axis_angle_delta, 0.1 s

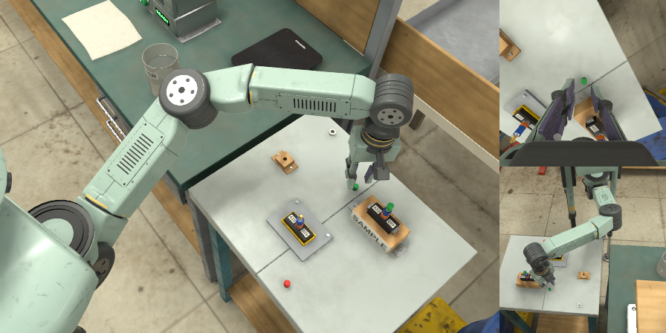R 720 -333 62, -1 0 -100, 61 -79 0, 28. Base. Camera 181 -420 884, 43 30 -85, 59 -81 1

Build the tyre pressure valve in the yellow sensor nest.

position: 0.3 0.0 -1.1; rotation: 0.03 -0.22 0.97 2.9
